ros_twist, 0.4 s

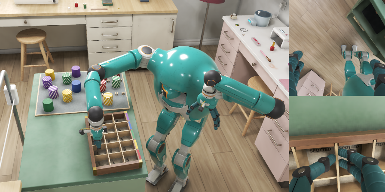R 605 -156 46, -9 -6 -99, -67 -73 11, 2, tips 0 -10 144, 12 9 146, -12 9 146. L 330 251 248, -1 -1 -100, 0 -100 1, 126, tips 0 75 145, 12 -74 147, -12 -74 147. Base. Camera 1407 573 1242, -67 -40 -63, -55 83 6

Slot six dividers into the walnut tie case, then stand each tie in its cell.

right_twist: {linear: {x: 0.000, y: 0.000, z: 0.001}, angular: {x: 0.00, y: 0.00, z: 0.00}}
right_gripper: {position: 0.010}
right_thumb: {thumb_x: 0.000, thumb_y: -0.010, thumb_z: 0.001}
right_index: {index_x: 0.000, index_y: 0.011, index_z: 0.001}
right_middle: {middle_x: 0.000, middle_y: 0.011, middle_z: 0.001}
left_twist: {linear: {x: 0.000, y: 0.000, z: 0.000}, angular: {x: 0.00, y: 0.00, z: 0.00}}
left_gripper: {position: 0.126}
left_thumb: {thumb_x: 0.000, thumb_y: 0.000, thumb_z: 0.000}
left_index: {index_x: 0.000, index_y: 0.000, index_z: 0.000}
left_middle: {middle_x: 0.000, middle_y: 0.000, middle_z: 0.000}
cmd_vel: {linear: {x: 0.000, y: 0.000}, angular: {z: 0.000}}
